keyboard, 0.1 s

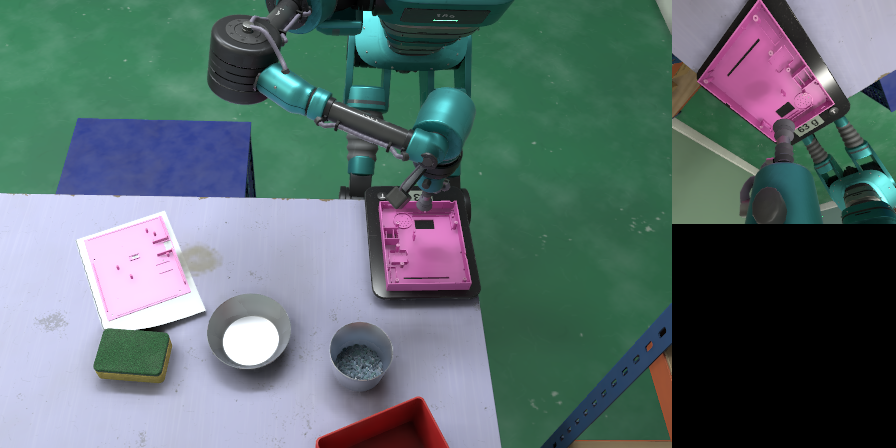R 171 826 633, 0 100 0, -91 0 42, 40. Camera 1672, 4 81 58, 100 -4 0

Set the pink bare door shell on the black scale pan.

> a2 r4 w5
